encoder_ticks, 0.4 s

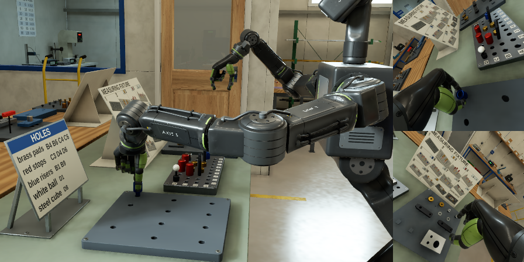R joints 51 74 -13 110 79 -96 19, 432 -404 223, 0 0 -100, 100 9 0, 28, tips 15 17 124, 15 76 125, 6 44 75, -10 40 66, -21 39 60. L joints 76 44 -72 66 106 -68 -51, 589 245 35, 0 0 -100, -41 91 0, 10, tips 15 -28 124, 16 -61 126, 7 -44 67, -10 -40 58, -21 -40 53. Torso joints 409. Base. Camera 296 1172 399, 14 -96 -22, -99 -15 2
2632,2888,1904,3298,2944,958,2265,28,15,17,124,15,76,125,6,44,75,-10,40,66,-21,39,60,2916,2551,1226,2795,3249,1272,1470,10,15,-28,124,16,-61,126,7,-44,67,-10,-40,58,-21,-40,53,409,0,0,2048

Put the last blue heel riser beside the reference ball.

2632,2888,1904,3298,2944,959,2265,29,15,17,125,15,76,125,6,44,75,-10,40,65,-21,39,60,2935,2602,1226,2964,3215,1284,1613,0,17,-45,119,18,-43,119,7,-45,62,-10,-41,57,-21,-41,51,409,0,0,2048
